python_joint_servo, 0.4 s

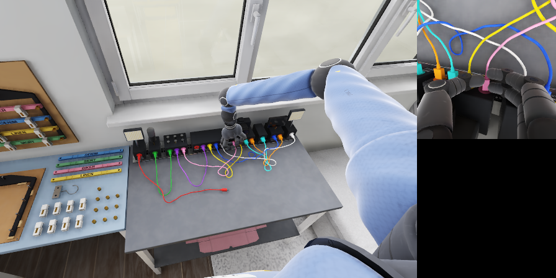R joints 76 35 -112 73 -65 -12 43, 812 -351 50, -1 -24 -97, 4 97 -24, 4, tips 0 -15 159, 15 9 159, -15 13 161. Torso joints 893. Base. Head -16 49. Camera 133 39 961, 63 -21 -75, -28 -96 4
arm.servo_j([1.322, 0.613, -1.962, 1.281, -1.142, -0.209, 0.754])
arm.gripper.move(0.004)
arm.move_thumb(0.000, -0.015, 0.159)
arm.move_index(0.015, 0.009, 0.159)
arm.move_middle(-0.015, 0.013, 0.161)
torso.move(0.893)
base.move(0.000, 0.000, 0.000)
head.move(-0.284, 0.851)

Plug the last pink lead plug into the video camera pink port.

arm.servo_j([1.322, 0.608, -1.963, 1.280, -1.153, -0.215, 0.768])
arm.gripper.move(0.027)
arm.move_thumb(0.000, -0.025, 0.159)
arm.move_index(0.015, 0.023, 0.160)
arm.move_middle(-0.015, 0.025, 0.160)
